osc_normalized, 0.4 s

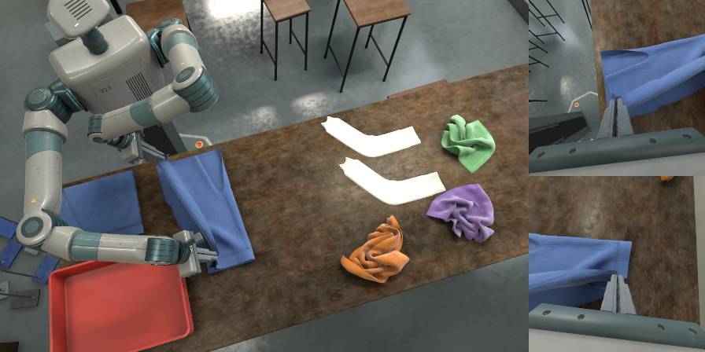R 746 -87 89, 14 36 -92, 93 -36 0, 3. L 339 -40 139, 15 36 -92, 93 -35 1, 4. Base. Camera 1048 -39 1238, -34 21 -91, 60 80 -4

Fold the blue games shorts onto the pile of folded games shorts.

[0.052, 0.148, 0.168, 0.000, 0.000, 0.000, 0.96, 0.103, 0.243, 0.287, 0.000, 0.000, 0.000, 1.00, 0.000, 0.000, 0.000]
